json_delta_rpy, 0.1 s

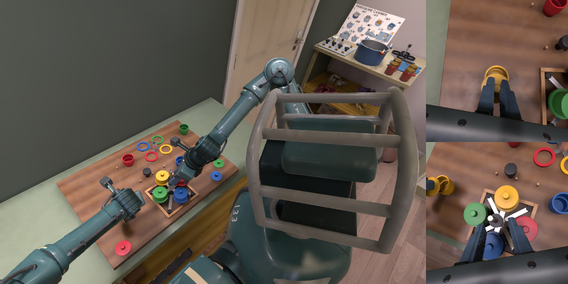R 420 -14 135, 42 26 -87, 51 -86 -2, 36. L 460 176 96, 50 -9 -86, -18 -98 -1, 10. Base. Camera 5 315 849, 44 -55 -71, -71 -70 9

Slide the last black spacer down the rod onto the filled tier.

{"right": {"position": {"x": 10.2, "y": 3.1, "z": 12.3}, "rotation": {"roll": -0.2, "pitch": 0.4, "yaw": -0.8}, "grip": 0.36}, "left": {"grip": 0.00}}
